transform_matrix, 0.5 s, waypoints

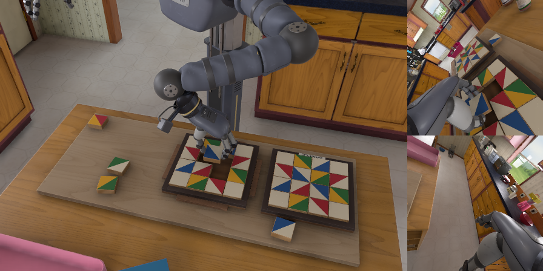R 484 -157 263, 0 0 -100, 100 0 0, 96, tips 15 -12 123, 21 106 124, 4 106 125, -13 107 122, -28 104 102. L 396 476 67, -11 -7 -99, 55 -83 0, 40, tips 15 -19 124, 24 -74 125, 6 -74 125, -10 -43 56, -22 -42 51. Base. Camera 873 974 754, -49 -55 -68, -75 67 0
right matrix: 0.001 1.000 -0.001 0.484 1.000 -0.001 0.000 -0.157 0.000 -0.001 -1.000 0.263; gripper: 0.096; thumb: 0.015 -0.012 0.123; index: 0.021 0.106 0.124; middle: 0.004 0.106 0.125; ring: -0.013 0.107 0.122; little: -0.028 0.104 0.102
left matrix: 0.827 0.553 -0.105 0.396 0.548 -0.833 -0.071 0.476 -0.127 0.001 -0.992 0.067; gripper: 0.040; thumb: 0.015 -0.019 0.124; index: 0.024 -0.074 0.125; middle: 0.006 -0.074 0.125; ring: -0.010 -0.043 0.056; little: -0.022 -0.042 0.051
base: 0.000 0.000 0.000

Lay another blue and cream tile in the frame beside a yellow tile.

right matrix: 0.001 1.000 0.000 0.484 1.000 -0.001 0.000 -0.158 0.000 0.000 -1.000 0.263
left matrix: 0.832 0.545 -0.107 0.395 0.540 -0.838 -0.070 0.475 -0.128 0.001 -0.992 0.059; gripper: 0.026; thumb: 0.016 -0.029 0.122; index: 0.023 -0.069 0.124; middle: 0.006 -0.069 0.123; little: -0.021 -0.042 0.051
